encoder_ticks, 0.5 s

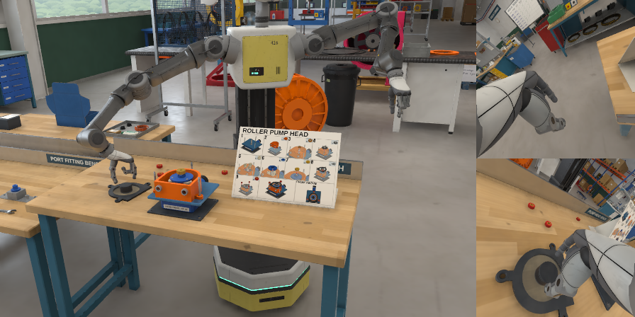R joints 17 71 -52 34 -56 91 20, 344 -677 911, 0 0 -100, -35 94 0, 43, tips 12 10 134, 16 91 135, 6 47 80, -11 44 71. L joints 4 111 -36 131 40 -29 73, 486 476 1160, 0 0 -100, -100 0 0, 24, tips 14 -23 134, 16 -79 135, 7 -47 80, -11 -44 72. Torso joints 918. Base. Camera 2111 -485 1638, -92 16 -35, 18 98 -2
2245,2858,1457,2439,1408,3082,2275,43,12,10,134,16,91,135,6,47,80,-11,44,71,2090,3316,1640,3540,2498,1722,2879,24,14,-23,134,16,-79,135,7,-47,80,-11,-44,72,918,0,0,2048

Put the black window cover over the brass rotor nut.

2260,2822,1446,2382,1403,3086,2246,43,12,11,134,16,92,135,6,47,80,-11,44,71,2090,3315,1641,3540,2500,1721,2877,24,14,-23,135,17,-79,135,7,-47,81,-11,-44,72,918,0,0,2048
